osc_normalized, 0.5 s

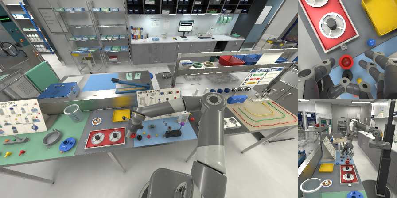R 400 401 91, 6 32 -95, 98 -18 0, 64, tips 0 -45 176, 30 54 178, 0 42 178, -30 -25 119. Base. Camera 21 175 838, 71 15 -68, 21 -98 0

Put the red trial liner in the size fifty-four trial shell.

[-0.025, -0.041, -0.213, 0.000, 0.000, 0.000, 0.16, 0.000, 0.000, 0.000, 0.000, 0.000, 0.000, 0.000, 0.000, 0.000, 0.000, 0.000, 0.000, 0.000, 0.000, 0.000]
